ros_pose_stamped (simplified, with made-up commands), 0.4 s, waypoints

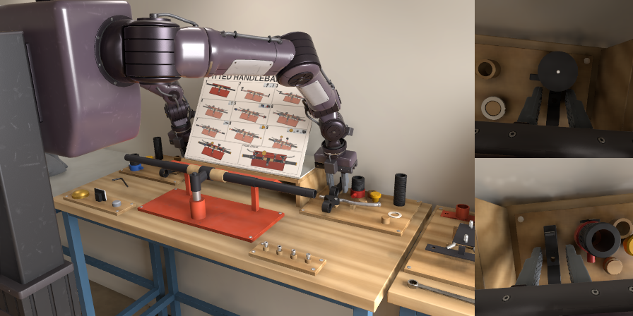R 691 -330 25, 26 0 -96, -1 -100 0, 32. L 693 232 26, 26 1 -97, 1 -100 0, 32. Base. Camera -479 -784 545, 78 54 -32, 55 -83 -5
right_pose: {position: {x: 0.6908, y: -0.3304, z: 0.0251}, orientation: {x: -0.991, y: 0.007, z: -0.133, w: 0.001}}
right_gripper: {position: 0.0321}
left_pose: {position: {x: 0.6932, y: 0.2323, z: 0.0259}, orientation: {x: -0.991, y: -0.005, z: -0.131, w: 0.002}}
left_gripper: {position: 0.0316}
base: {forward: 0.0000, left: 0.0000, turn_left: 0.000}

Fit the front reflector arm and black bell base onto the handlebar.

right_pose: {position: {x: 0.6900, y: -0.3314, z: 0.0247}, orientation: {x: -0.991, y: 0.009, z: -0.132, w: 0.003}}
right_gripper: {position: 0.0001}
left_pose: {position: {x: 0.6928, y: 0.2331, z: 0.0257}, orientation: {x: -0.991, y: -0.006, z: -0.131, w: 0.003}}
left_gripper: {position: 0.0000}
base: {forward: 0.0003, left: 0.0003, turn_left: 0.001}
